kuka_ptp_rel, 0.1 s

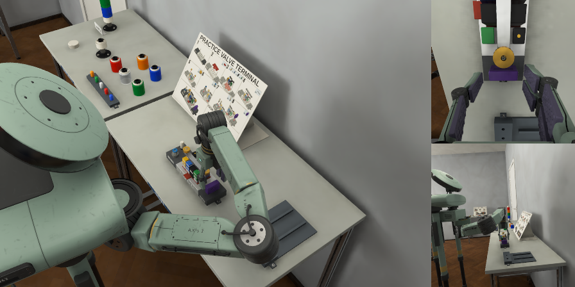R joints 49 101 -72 131 -70 96 -12, 549 109 85, 0 0 -100, 99 12 0, 62. Torso joints 584. Base. Camera 152 -645 1115, 33 62 -71, 88 -47 1

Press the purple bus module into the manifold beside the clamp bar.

PTP_REL {A1 -1.21, A2 2.00, A3 2.72, A4 -1.91, A5 3.03, A6 1.42, A7 0.63}
GRIP(100.1)
